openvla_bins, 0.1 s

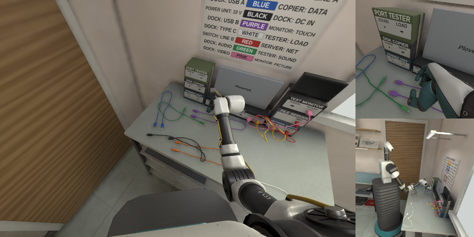R 176 -64 806, -46 41 79, 38 -71 59, 13, tips 17 27 107, 18 67 108, 6 44 74, -10 40 66, -21 39 59. Base. Head -6 51. Camera 1492, 0 -62 -78

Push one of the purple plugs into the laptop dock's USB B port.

122 128 144 129 119 118 36 128 128 128 128 128 128 128 128 128 128 128 128 128 128 128 128 128 128 128 128
